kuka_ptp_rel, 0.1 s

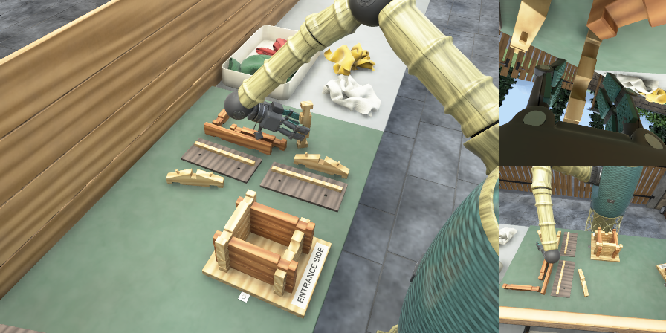R joints 118 19 19 87 -59 -100 -13, 689 -396 86, -62 -62 -48, 72 -70 -1, 62. Torso joints 612. Base. Camera 231 499 880, 42 -57 -70, -81 -59 -1

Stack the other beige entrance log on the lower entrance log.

PTP_REL {A1 1.62, A2 1.52, A3 0.48, A4 1.63, A5 -0.19, A6 2.34, A7 0.37}
